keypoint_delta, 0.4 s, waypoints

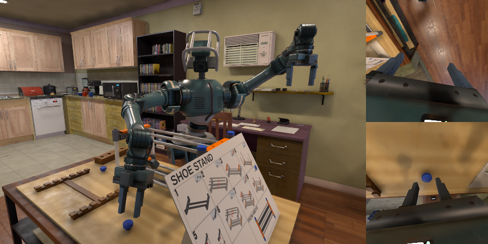R -156 373 540, -11 95 -29, 93 0 -37, 42. L 510 17 921, 0 100 1, 96 0 29, 110. Base. Camera 436, 0 20 98, 100 0 0

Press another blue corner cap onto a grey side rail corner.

R498526492499500501499500501 L500500500 B500500500
